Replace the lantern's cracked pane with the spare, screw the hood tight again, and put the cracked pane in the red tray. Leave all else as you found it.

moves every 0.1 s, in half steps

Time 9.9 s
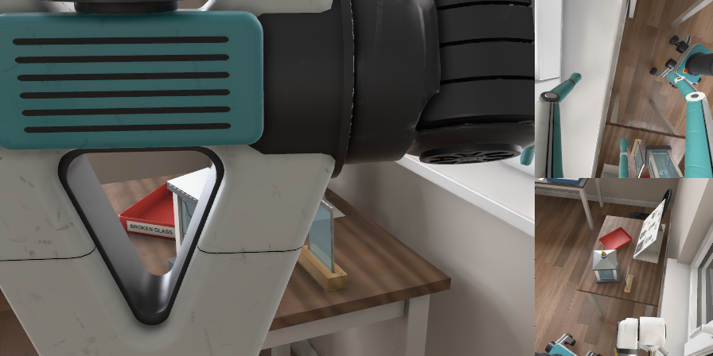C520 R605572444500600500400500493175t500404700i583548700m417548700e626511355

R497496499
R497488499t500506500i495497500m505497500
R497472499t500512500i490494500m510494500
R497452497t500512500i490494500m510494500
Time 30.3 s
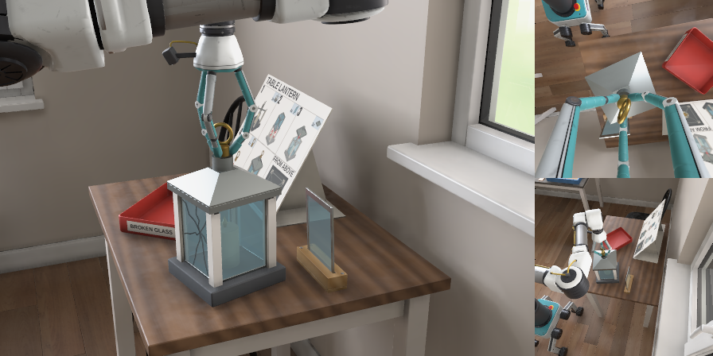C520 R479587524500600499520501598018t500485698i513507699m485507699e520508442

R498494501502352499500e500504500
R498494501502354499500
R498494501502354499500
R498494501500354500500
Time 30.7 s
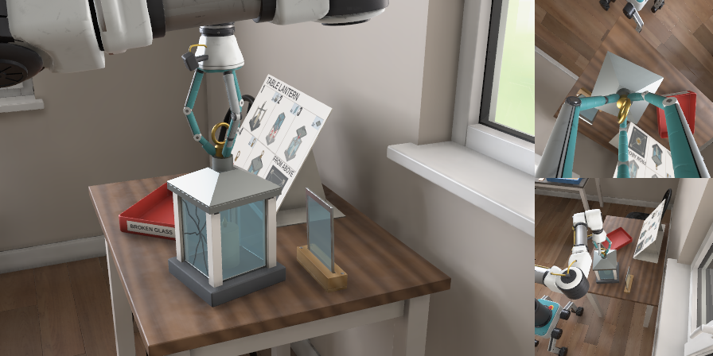C520 R479587524500600500441500581019t500484698i514507699m485507699e520508442

R498494501500354500500
R496494501500352500500t500518494i478489491m525489490
R496494501501352502500
R496494501501352502500e501504497
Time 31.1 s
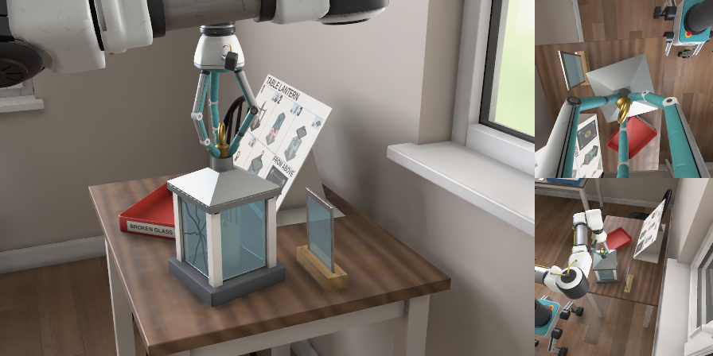C520 R480587524500600499401500510018t500485698i514507699m485507699e520508442

R496494501501354502500
R494494500502354499500
R494494500502354499500t500517494i476489490m524488490
R494494500502352499500
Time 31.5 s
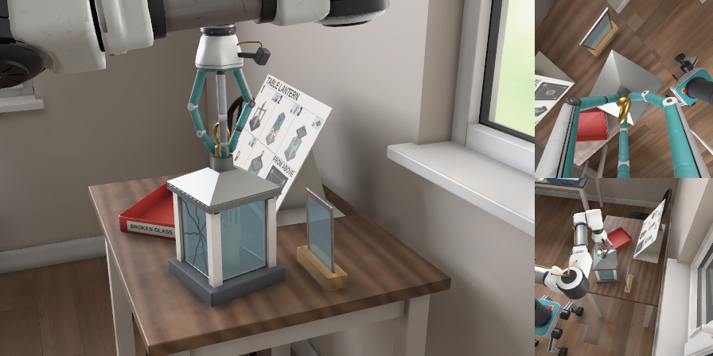C520 R480587524500600500419500442018t500485698i514507699m486508699e520508442

R496494499500352500500
R495494497500352500500
R495494497500352500500e501504497
R495494497501360502500
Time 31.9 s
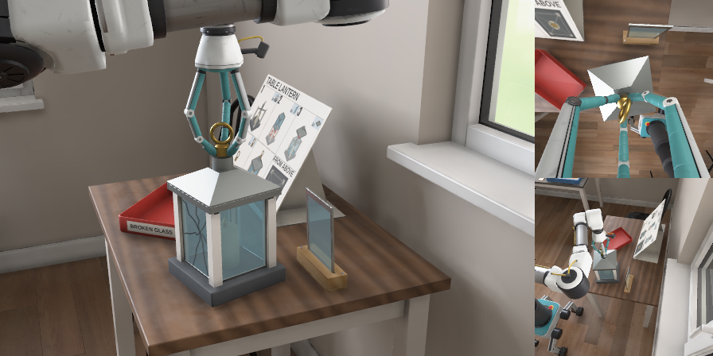C520 R480586524500600500499500400018t500485698i514507699m485508699e520508442

R495494497501400502500
R495494497500444500500
hold
hold
